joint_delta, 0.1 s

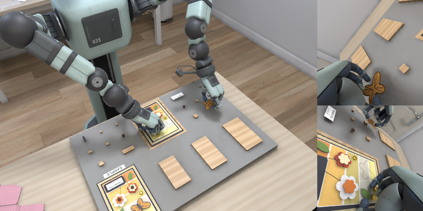R joints 124 14 35 103 9 -1 -50, 519 -24 824, 0 0 -100, 64 77 0, 14, tips 14 20 90, 14 57 91, 6 36 58, -8 34 52. L joints 130 31 35 110 40 14 -15, 547 208 847, -1 0 -100, -100 -6 1, 20, tips 13 -16 91, 14 -61 92, 6 -37 57, -8 -35 51. Torso joints 629. Base. Camera 1006 -243 1516, -61 32 -73, 51 86 -5

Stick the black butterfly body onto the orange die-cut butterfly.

R532522493511488456466501i500502501m500500504r500500503 L480403546495562503643497t500499499i500502499m500500501r500500500 B500500500
